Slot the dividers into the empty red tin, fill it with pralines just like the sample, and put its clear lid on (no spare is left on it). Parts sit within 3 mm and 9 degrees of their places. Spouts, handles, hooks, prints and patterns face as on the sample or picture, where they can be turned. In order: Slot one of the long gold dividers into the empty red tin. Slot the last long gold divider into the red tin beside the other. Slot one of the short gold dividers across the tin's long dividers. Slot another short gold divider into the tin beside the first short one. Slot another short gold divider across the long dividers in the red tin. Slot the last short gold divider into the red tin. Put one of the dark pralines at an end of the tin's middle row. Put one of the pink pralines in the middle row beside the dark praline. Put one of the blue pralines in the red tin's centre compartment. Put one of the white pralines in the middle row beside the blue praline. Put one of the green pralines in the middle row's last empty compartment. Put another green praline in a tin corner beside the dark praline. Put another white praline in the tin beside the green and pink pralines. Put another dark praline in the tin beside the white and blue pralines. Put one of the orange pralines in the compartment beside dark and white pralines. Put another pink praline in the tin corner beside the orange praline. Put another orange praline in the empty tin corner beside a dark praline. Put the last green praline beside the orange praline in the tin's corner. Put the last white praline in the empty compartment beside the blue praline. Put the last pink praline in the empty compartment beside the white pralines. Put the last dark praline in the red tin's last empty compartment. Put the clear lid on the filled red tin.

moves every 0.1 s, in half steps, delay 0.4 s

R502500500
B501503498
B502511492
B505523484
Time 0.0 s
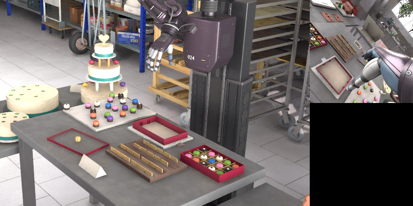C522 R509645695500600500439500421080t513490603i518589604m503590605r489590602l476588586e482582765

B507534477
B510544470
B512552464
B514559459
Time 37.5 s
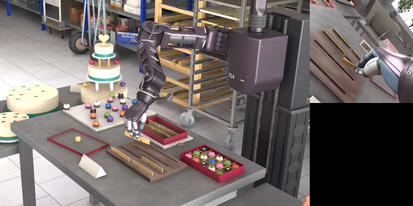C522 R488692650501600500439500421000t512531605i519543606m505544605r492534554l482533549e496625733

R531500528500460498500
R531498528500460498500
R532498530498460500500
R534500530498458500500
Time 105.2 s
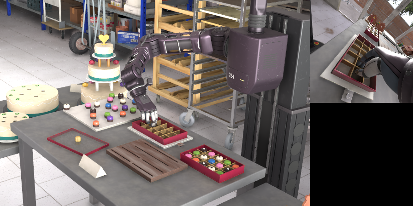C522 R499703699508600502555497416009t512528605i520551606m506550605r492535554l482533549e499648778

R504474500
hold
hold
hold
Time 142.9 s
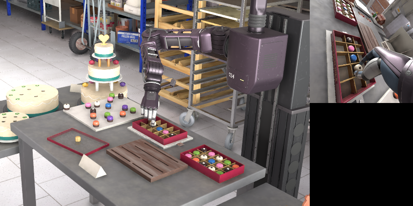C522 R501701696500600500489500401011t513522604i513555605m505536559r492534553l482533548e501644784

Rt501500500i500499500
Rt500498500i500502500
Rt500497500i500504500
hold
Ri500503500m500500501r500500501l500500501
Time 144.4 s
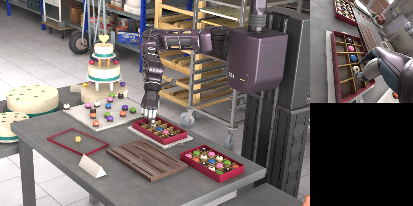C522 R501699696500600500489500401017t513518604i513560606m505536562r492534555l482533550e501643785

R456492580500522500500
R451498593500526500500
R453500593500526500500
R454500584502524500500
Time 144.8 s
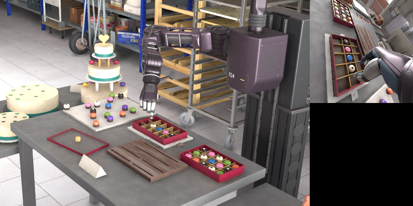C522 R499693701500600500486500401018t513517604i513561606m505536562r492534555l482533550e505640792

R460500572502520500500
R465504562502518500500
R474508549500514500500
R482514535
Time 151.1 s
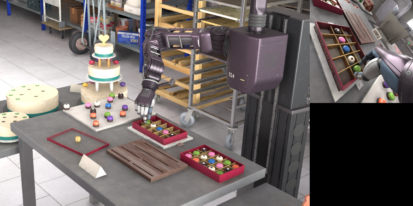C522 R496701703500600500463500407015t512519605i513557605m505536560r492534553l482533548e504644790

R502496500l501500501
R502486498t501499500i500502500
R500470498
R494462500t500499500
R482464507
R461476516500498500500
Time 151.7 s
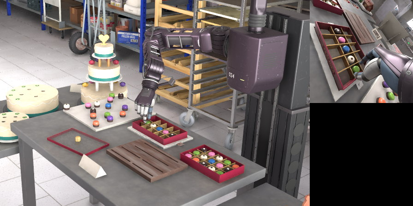C522 R496700703500600500463500407016t512519605i513559605m505536562r492534555l482533550e504644790

R435486527500496500500
R414494534500496500500
R402498539500496502500
R404500539500496502500
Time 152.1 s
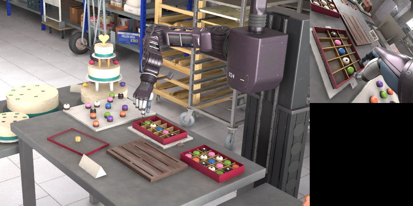C522 R492693704500600500463500407018t513518605i513561605m505536562r492534555l482533550e505641792

R410500537500496502500
R422500532500496500500
R433504527e491500486
R449508521500498502500e489498485
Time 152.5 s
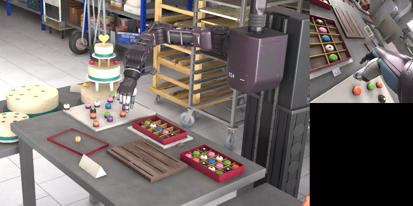C522 R473693712500600500466500406018t513518605i513561605m505536562r492534555l482533550e506639794

R465514514
R480514507
R492508502
hold
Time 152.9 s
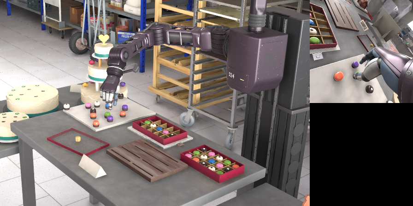C522 R458694718500600500468500405018t513518605i513561605m505536562r492534555l482533550e505639792

hold
hold
R502510500
R502520502502500500500
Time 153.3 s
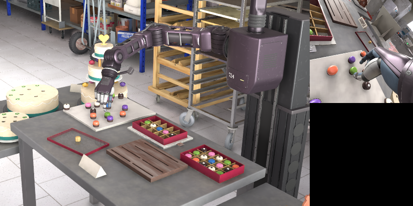C522 R456696719500600500468500405018t513518605i513561605m505536562r492534555l482533550e504640791

R502526502
R502524500
R502518498
R502514498
hold
R502502500
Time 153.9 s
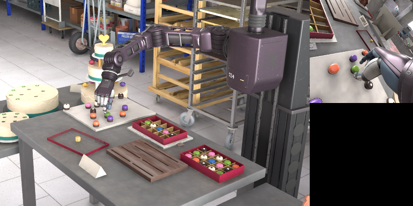C522 R456700719500600501468501405018t513518605i513561605m505536562r492534555l482533550e504642791

hold
Rt500506500i500490500
hold
Ri500493500
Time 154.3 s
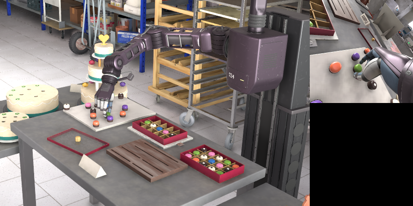C522 R456702719500600501468501405018t513518605i513561605m505536562r492534555l482533550e504642790

Rt500501500i500499500
Rt500504499i500497499m500500499r500500499
Rm500500498r500500498l500500499
Rt500505499i500496499l500500498
R502494500m500500498
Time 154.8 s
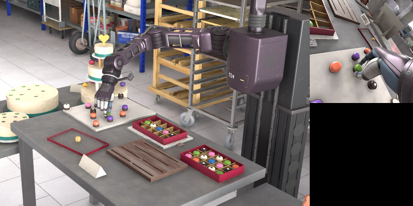C522 R456702719500600501468501405012t512521605i513555606m505536562r492534555l482533550e504642790

R504490500r500501499
R504486498i501496499r500501499
R502486498
R502486498
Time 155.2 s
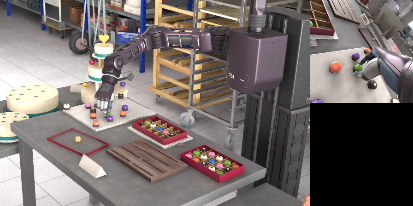C522 R456702719500600501468501405011t512522605i513554605m505536560r492534554l482533548e504642790

R502488500
R502492500
hold
hold
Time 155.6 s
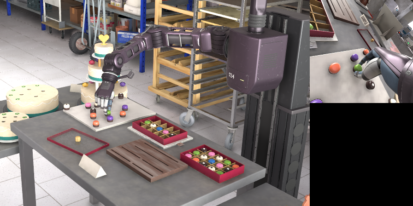C522 R456699719500600501468501405010t512522605i513554605m505536559r492534553l482533548e504642791

R504482498
R506466496
R515464485500498500500
R531472472
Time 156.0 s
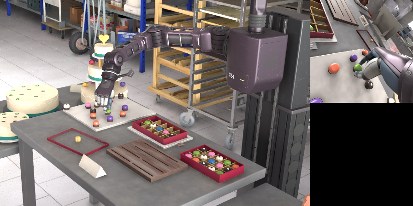C522 R456699719500600501468500405010t512522605i513554605m505536559r492534553l482533548e504641791

R552484453500494500500
R569492438500492500500
R580498426500490500500
R584498424500490500500e484498471
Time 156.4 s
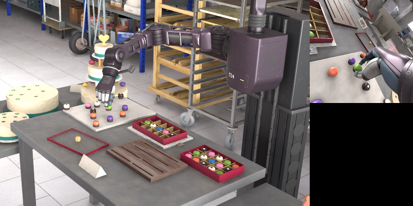C522 R459693717500600501469501405010t512522605i513554605m505536559r492534553l482533548e504639791

R586498422498490498500e482496465
R586500422498490498500e480498457
R586500422500490500500
R586500424500490500500
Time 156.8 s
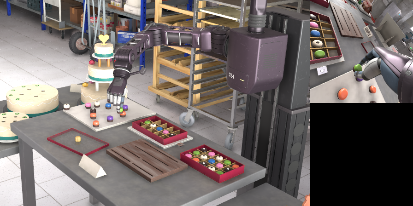C522 R473692703499600501475501403010t512522605i513554605m505536559r492534553l482533548e502639787

R584498426500490500500
R580500428500492500500t502504499
R573500434500492500500
R563500443500492498500
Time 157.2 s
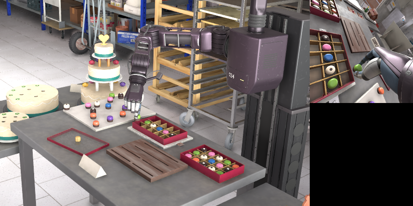C522 R490692688500600500482500402010t512522605i513554605m505536559r492534553l482533548e497640776

R554504451e493506444
R544508460498496500500e496506456
R531518474
R519528485t499504499
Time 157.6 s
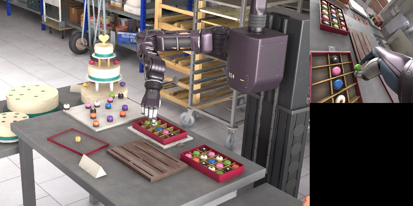C522 R505692674500600501487501401010t514522604i513554605m505536559r492534553l482533548e494642763

R510530494
R504526498
R502516500
hold
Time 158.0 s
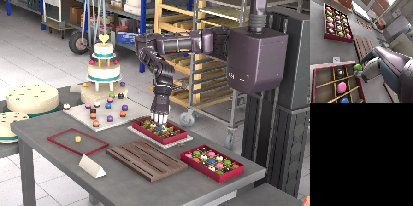C522 R511696668500600500489500401010t513522604i513554605m505536559r492534553l482533548e494644756

hold
R502500500
hold
hold
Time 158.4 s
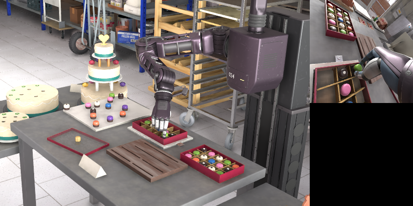C522 R511699668500600500489500401010t513522604i513554605m505536559r492534553l482533548e494647755

Rt501503500i500497500
Rt500501500i500499500
Rt500499500i500501500
Rt500497500i500503500
Rt500496500i500504500
hold
Rt500499500i500503500m500500501r500500501l500500501
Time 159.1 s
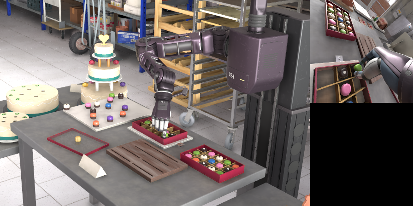C522 R511699668500600500489500401011t513522605i513555606m505536559r492534553l482533548e494647756

Rm500500502
R502498498r500500502
Rl500500501
R502494498t500499500i500501500m500500501
